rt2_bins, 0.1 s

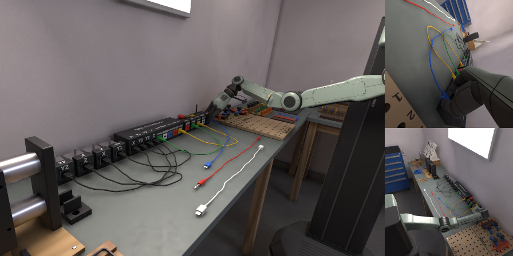R 56 -770 43, 6 -49 -87, 99 11 0, 1, tips 24 44 147, 22 75 151, 9 54 75, -13 52 67. Base. Camera 1221 -161 425, -80 -50 -33, -56 83 9

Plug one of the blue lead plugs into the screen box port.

0 128 130 128 128 128 127 255 128 128 128 128 128 128 128 128 128 128 128 128 128 128 128
